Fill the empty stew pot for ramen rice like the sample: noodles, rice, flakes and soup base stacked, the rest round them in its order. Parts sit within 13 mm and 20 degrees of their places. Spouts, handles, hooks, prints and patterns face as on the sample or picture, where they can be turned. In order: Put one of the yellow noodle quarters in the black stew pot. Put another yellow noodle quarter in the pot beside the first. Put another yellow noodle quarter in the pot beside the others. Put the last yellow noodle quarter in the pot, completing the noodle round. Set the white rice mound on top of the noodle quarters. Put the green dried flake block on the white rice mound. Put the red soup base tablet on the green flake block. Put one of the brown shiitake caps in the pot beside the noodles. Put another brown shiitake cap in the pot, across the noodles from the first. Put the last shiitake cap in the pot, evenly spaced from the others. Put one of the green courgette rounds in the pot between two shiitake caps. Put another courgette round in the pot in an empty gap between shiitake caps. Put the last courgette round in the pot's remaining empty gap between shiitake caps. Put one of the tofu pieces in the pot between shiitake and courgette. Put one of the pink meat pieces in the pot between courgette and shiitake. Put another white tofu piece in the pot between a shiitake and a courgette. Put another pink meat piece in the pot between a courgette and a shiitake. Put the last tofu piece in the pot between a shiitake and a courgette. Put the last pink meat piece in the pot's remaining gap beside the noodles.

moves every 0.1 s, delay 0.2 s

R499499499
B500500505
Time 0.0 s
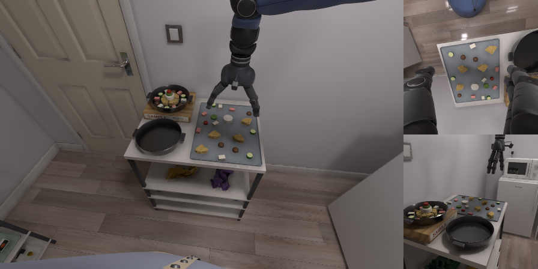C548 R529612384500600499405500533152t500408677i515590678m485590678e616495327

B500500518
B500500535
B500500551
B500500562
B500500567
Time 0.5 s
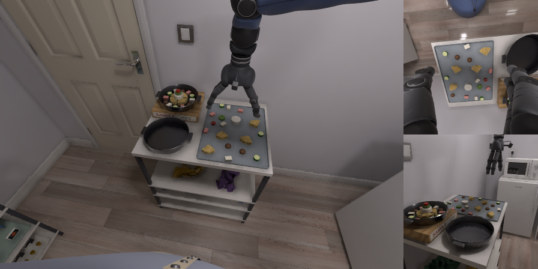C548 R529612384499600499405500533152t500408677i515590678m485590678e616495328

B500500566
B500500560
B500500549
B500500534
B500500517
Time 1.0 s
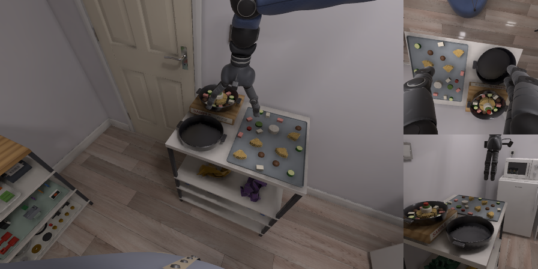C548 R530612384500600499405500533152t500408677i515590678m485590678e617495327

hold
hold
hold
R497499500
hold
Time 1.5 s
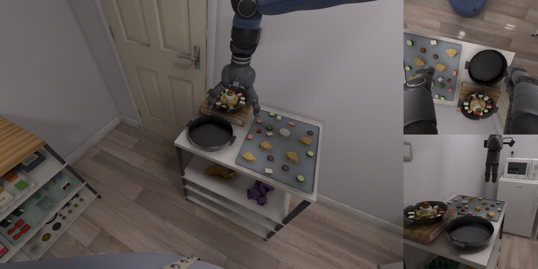C548 R530612384500600499405500533152t500408677i515590678m485590678e617495327

hold
hold
R503499499t500503500i500497500m500497500e502497497
R509499498500499500500t500512500i500489500m500489500e503491494
R515500497500498500500i500488500m500488500e506487490
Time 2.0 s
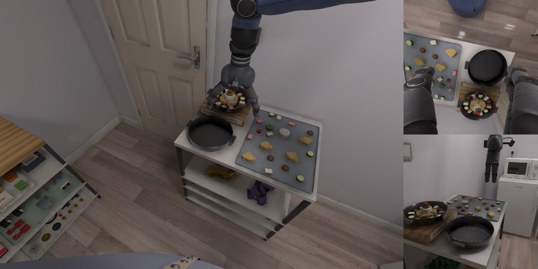C548 R530612384500600499405500533152t500409677i515589678m485589678e617494326

R519502497500498500500t500510499i500489499m500489499e510492490
R524507496500498500500t500508499i500490499m500490499e517501490
R528510496501498500500t500507500i500489500m500489500
R531515496501497499500t500506500i500488500m500488500
R533518496500497499500t500506500i500488500m500488500
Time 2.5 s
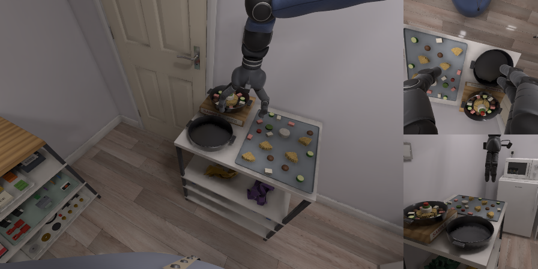C548 R541615383499600500404500529122t500426677i515570678m485570678e624491321

R533520495t500507500i500488500m500488500
R532521496500498500500t500508500i500488500m500488500
R531522496501497500500t500509500i500488500m500488500
R531523496t500509500i500488500m500488500e525522491
R530524496500498499500t500509500i500489500m500489500e522521492
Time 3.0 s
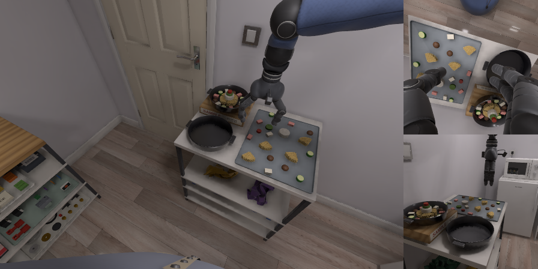C548 R559626381500600500403500524092t500437677i515552678m485552678e636499316

R531524496500497499500t500509500i500495500m500495500e519518492
R530525496t500509500i500496500m500496500e519517491
R530525496500498500500t500511500e519516490
R530525496500498500500t500502500i500497500m500497500e517516491
R529524496501497500500t500509499i500490499m500490499e517518491
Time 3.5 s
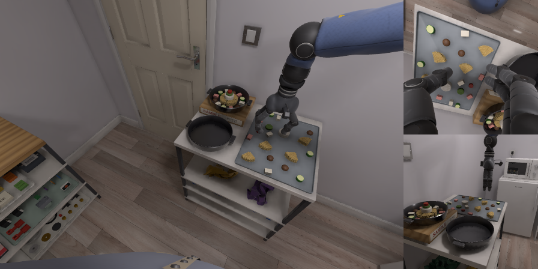C548 R576640379500600500402500520068t500451677i515542678m485542678e647508311

R529525496t500501500i500499500m500499500e516518491
R529525496500498499500t500512498i500494499m500494499e516518491
R529526496500498499500t500502500i500504500m500504500e515518491
R529525496500497500500e514518491
R527523497t500497501e513516491
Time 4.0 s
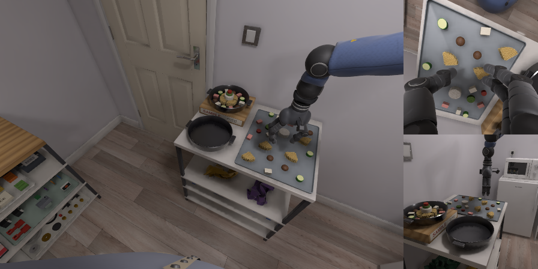C548 R592655377500600499401500516053t500461676i515536677m485536677e655516306

R525520497501498499500
R521517497501497499500
R517512497e511516492
R513508498500499500500e510516493
R509506498500499500500
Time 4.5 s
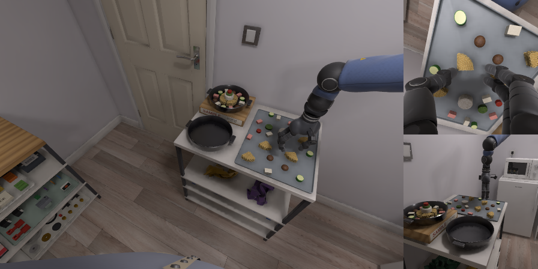C548 R605665376500600500401500512059t500458677i515540678m485540678e661523301

R504502498
R501499499
hold
hold
hold
hold
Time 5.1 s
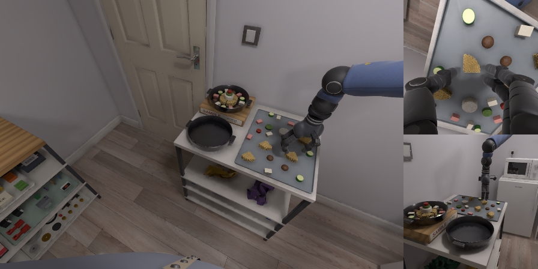C548 R608667375500600500401500511059t500458677i515540678m485540678e663525300

R498498499
R497497499
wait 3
R498508499500498500500
R497518498500497500500
R497521498
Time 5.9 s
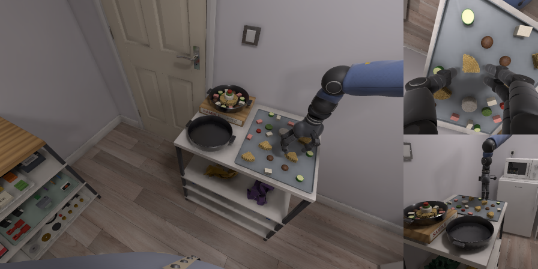C548 R607667375500600500401500510059t500458677i515540678m485540678e663526300

R498518499500499499500
R499513500
R498509499
R498504499
hold
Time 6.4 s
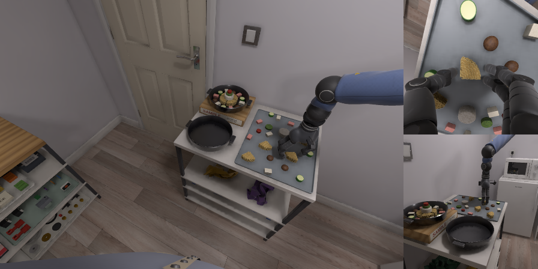C548 R607677375500600499400501508059t500458677i515540678m485540678e662532303

hold
Rt500504500i500496500m500496500
Rt500505500
Rt500505500i500496500m500496500
Rt500505500i500496500m500496500
Rt500505500i500496500m500496500
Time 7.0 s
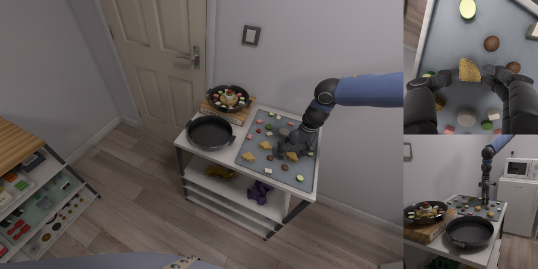C548 R607678375500600500400500508053t500462677i515537678m485537678e662532303

Rt500505500i500496500m500496500
Rt500501500i500496500m500496500
Ri500496501m500501501
Ri500496500m500501500
Ri500496500
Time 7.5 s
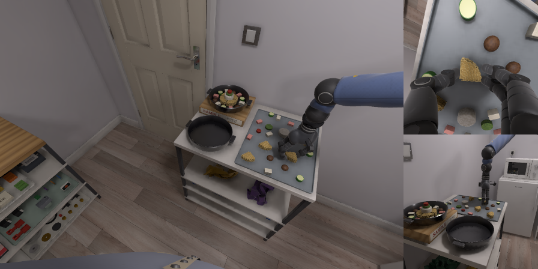C548 R607678375500600500400500508044t500466677i515531678m485534678e662532303

Ri500495500
Ri500495500
Ri500495500
Ri500495500
Rt500504499i500499499m500498499
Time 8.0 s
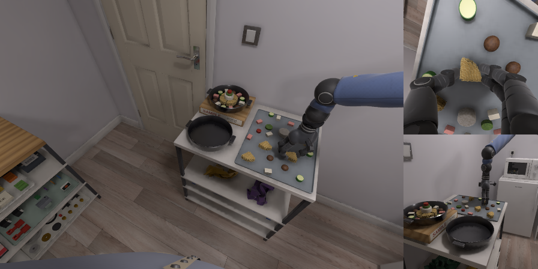C548 R607678375500600500400500508042t500466677i515525678m485535678e662532303

Rt500507498i500498498m500496499
R499497499i500497498m500496499
R498490500i500496499e500494499
R495482501t500505499e499490499
R482477505500501500500e493489506
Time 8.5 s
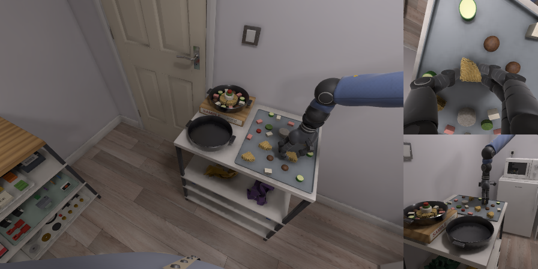C548 R606676375500600500400500508039t500468676i515525677m485534677e662531302

R469477509500502500500m500496500e486491514
R456479514500504500500e477493524
R448483516500505500500e472497529
R443486518500506500500e467500533
R442489518500506500500e465502533
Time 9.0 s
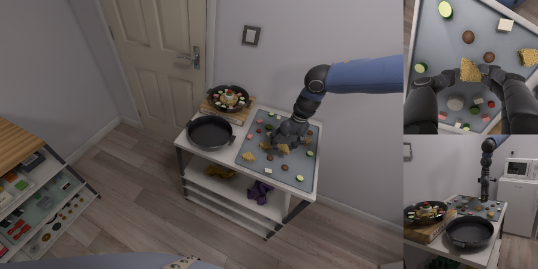C548 R590666381500600500401500513038t500468676i515524678m485534678e653525311

R443491518500506500500e464504532
R442492518500506500500e461505532
R442494518500506500500e460507531
R442495518500506501500e459507529
R442497518500506501500e457508528
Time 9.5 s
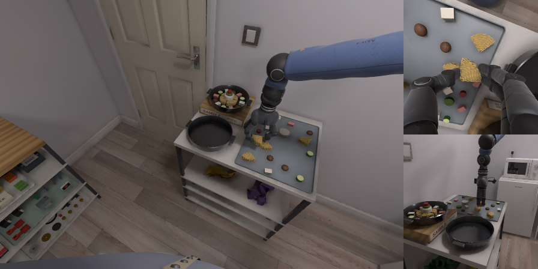C548 R560662391501600500403501524038t500468676i515524678m485533678e632526328

R441497518501506500500e455509527
R442498518501506500500e454509525
R442499518501506500500
R443500518501505500500
R443502518501505501500
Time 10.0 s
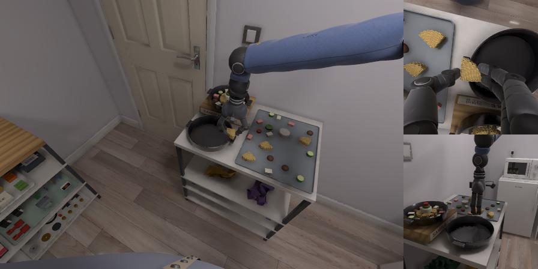C548 R530661401500600499406501535038t500468676i515524678m485533678e608530342

R448503516500506501500e452512517
R456504513500506500500
R467503510501505500500
R478504506501503500500
R488502503
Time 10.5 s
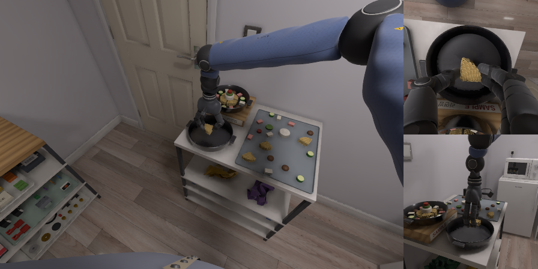C548 R505664409500600499410501544038t500468676i515524678m485533678e586535350

hold
Ri500496499m500495499
hold
hold
Rt500504500m500496499
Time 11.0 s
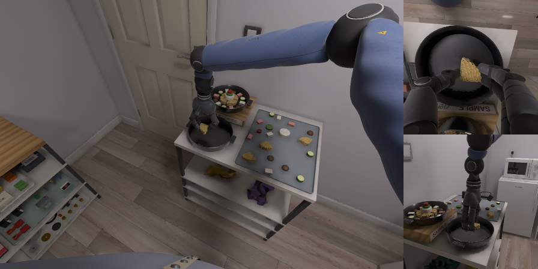C548 R502664410500600500411500545038t500468676i515524678m485533678e583536351

R500505499t500503500i500497500m500497499
R502515500500499500500
R503522500500498500500
R502522500
R501517499
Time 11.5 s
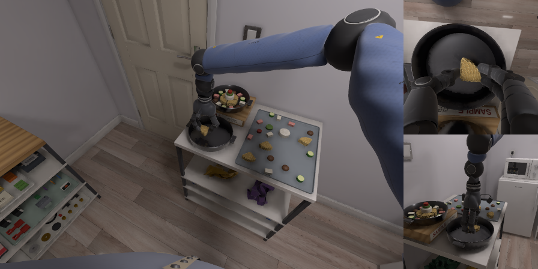C548 R503670410500600499410500544038t500467677i515524678m485533678e583540351

R500513499
R499507499e496505501
hold
R499499499
hold
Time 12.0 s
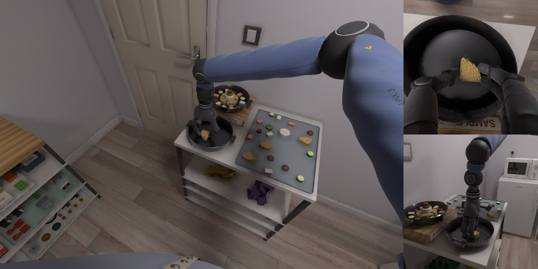C548 R503676410500600500410500543039t500467677i515524678m485533678e583544352

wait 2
Rt500503499i500498499m500498499
Rt500501500i500499500m500499500
Rt500499500i500501500m500501500
Rt500498500i500502500m500502500
Rt500497500i500504500m500504500
Rt500496500i500504500m500504500
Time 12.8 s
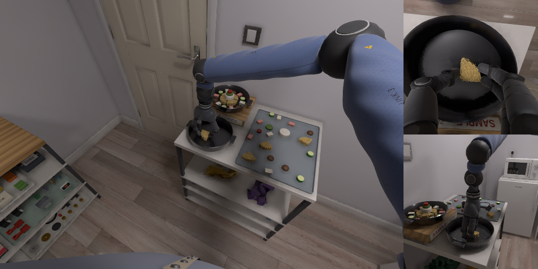C548 R504676410500600500410500543041t500466677i515525678m485534678e583544352

Rt500498500i500509500m500501500
Rm500498501
R499497500
R499490500m500498500
R501481499
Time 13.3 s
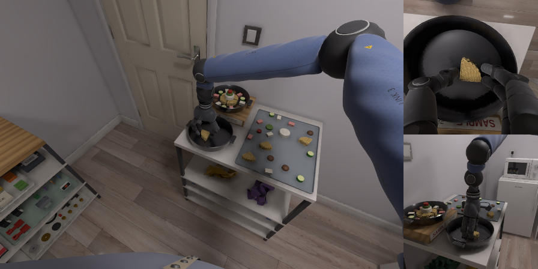C548 R504676410500600500410500543049t500463677i515534678m485536678e583544351

R514476497
R530477496500502500500
R547483495500504500500e540486488
R558489495500505500500e546489485
R563493494499506500500e548494483
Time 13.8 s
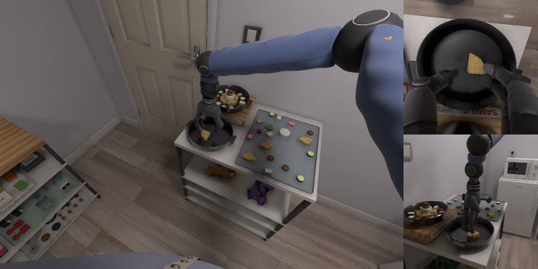C548 R512667409500600500411500545049t500463677i515535678m485534678e595536348

R562495494499506500500e548497481
R561496494500506500500e545498480
R561497494500506499500e543499479
R562498494500506499500e541499478
R562499494499505500500e538500478
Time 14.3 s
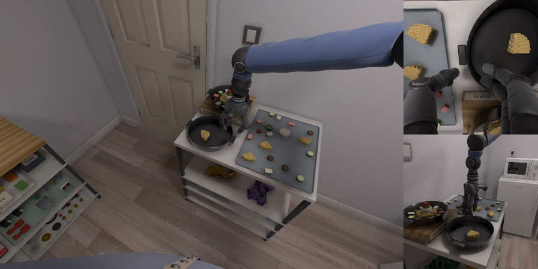C548 R545664406500600500416499554049t500463677i515535678m485534678e620533337

R562500494499505500500e538501476
R562500494500506499500e535500476
R562499494500506499500
R562499494500506499500
R562500494500506500500e529502476
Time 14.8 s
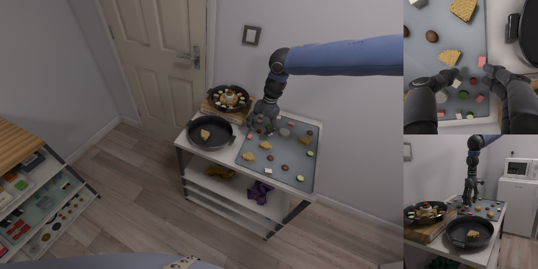C548 R579665403500600500422500563049t500463677i515535678m485534678e640532323

R562501494500506500500
R561500494500505499500
R560500494500506499500e522504479
R555500494500506499500e519504481
R548500495500505499500e515502484
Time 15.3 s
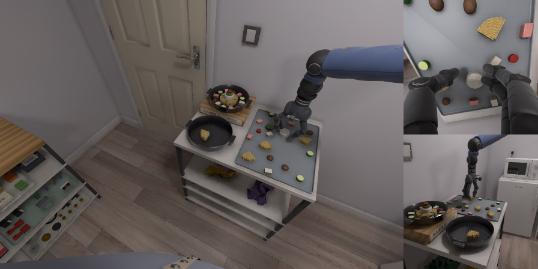C548 R612665400500600500429500570049t500463677i515535678m485534678e655532310

R536500495500504499500
R524498498500503499500
R512498499500502500500
hold
hold
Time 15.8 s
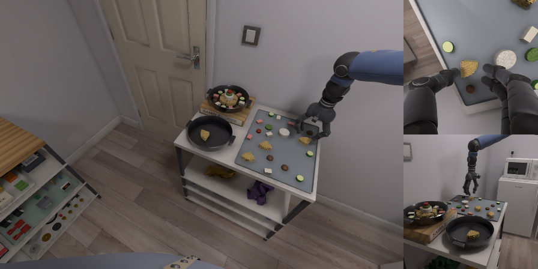C548 R632666398500600499435500576049t500463677i515535678m485534678e661533304

hold
hold
R497509499500499499500t500497500i500504500m500505500
R496519498500498499500t500496500
R497523498
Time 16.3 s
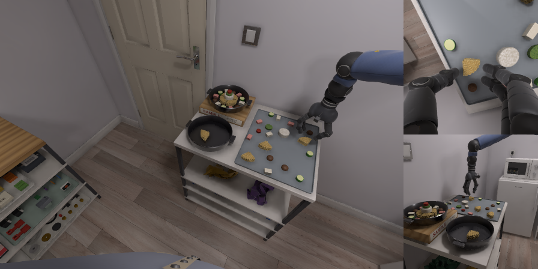C548 R633666399500600500435500576049t500463677i515535678m485535678e661534304

R498518500501499500500i500502500
R498514499
R499509499
R499503499
Re497500503
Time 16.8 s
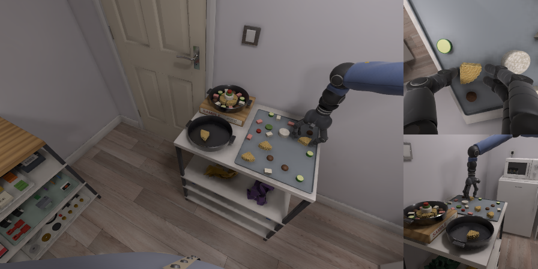C548 R632677398500600500433500575057t500459677i515539678m485539678e660540305

hold
hold
hold
hold
Rt500505500i500495500m500495500
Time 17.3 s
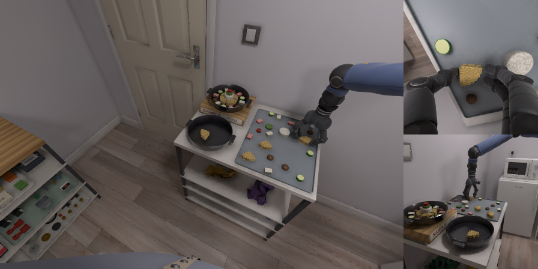C548 R632677398500600500433500575057t500459677i515539678m485539678e660538306

hold
Rt500506500i500494500m500495500
Rt500506500i500494500m500495500
Rt500506500i500494500m500495500
Rt500501499i500499499m500495500
Rt500500499i500500499m500495500
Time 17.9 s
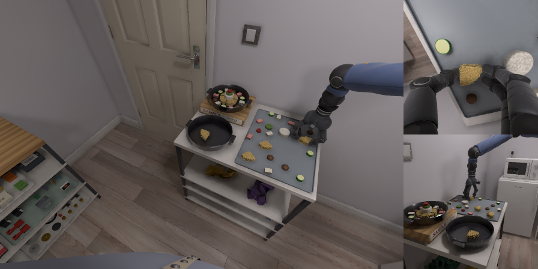C548 R632677398500600500433500575044t500466677i515533679m485533678e660538306

Rm500495500
Rm500495500
Rm500496500
Rm500496500
Rm500495500
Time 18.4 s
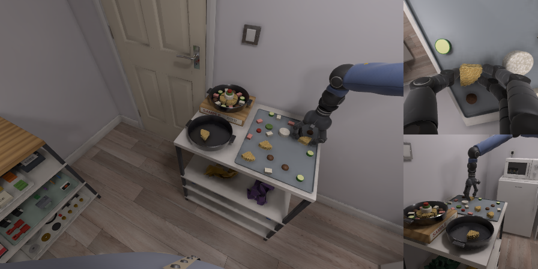C548 R632677398500600500433500575041t500466676i515534678m485525678e660538306

Rt500502500i500498500m500499500
Rt500506499i500496500m500498499
R498494500i500496499m500497498
R497486500t500507498i500495499m500496498
R488479501500499500500t500506499m500495499
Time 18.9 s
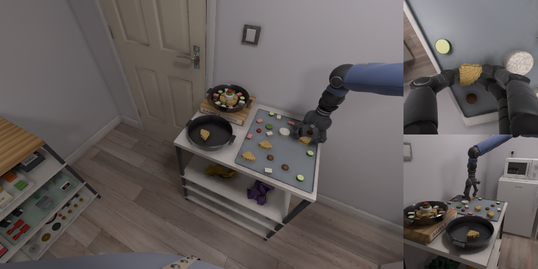C548 R632676398500600500433500575039t500467676i515533678m485524678e660538306

R473477503499498500500m500496499
R458478506499497500500
R446482508500496500500e479493522
R440486509500496500500e475493525
R438488509500495500500e472496527
